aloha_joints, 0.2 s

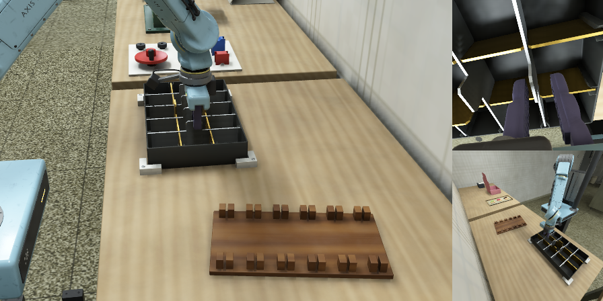R joints -34 43 2 98 -14 45 24, 497 311 80, 0 0 -100, 3 -100 0, 22. Torso joints 538. Base. Camera 418 -812 635, 11 86 -49, 99 -13 1
[-0.593, 0.750, 0.038, 1.715, -0.248, 0.793, 0.421, 0.31, 0.538, 0.000, 0.000, 0.000]

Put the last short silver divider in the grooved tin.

[-0.604, 0.657, 0.038, 1.718, -0.270, 0.898, 0.396, 0.31, 0.538, 0.000, 0.000, 0.000]
